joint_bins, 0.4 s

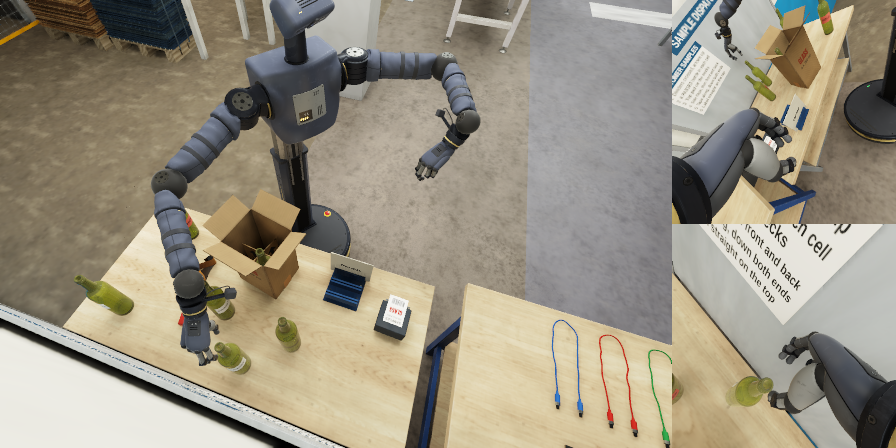R joints 61 70 -66 61 67 -49 31, 587 -637 363, 1 3 -100, 84 -55 -1, 53, tips 15 12 124, 24 80 126, 6 80 125, -10 40 66, -22 39 59. L joints 91 58 -90 94 121 -74 -64, 503 238 463, 1 5 -100, 9 100 5, 23, tips 15 -28 124, 23 -65 126, 6 -66 125, -10 -40 66, -22 -40 59. Torso joints 858. Base. Camera 956 -482 1320, -44 32 -84, 57 82 1

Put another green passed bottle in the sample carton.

121 124 128 120 129 137 126 140 128 128 128 128 128 128 128 128 128 128 128 128 128 128 128 128 128 128 128 128 128 128 60 128 128 128 128 128 128 128 128 128 128 128 128 128 128 128 128 128 128 128
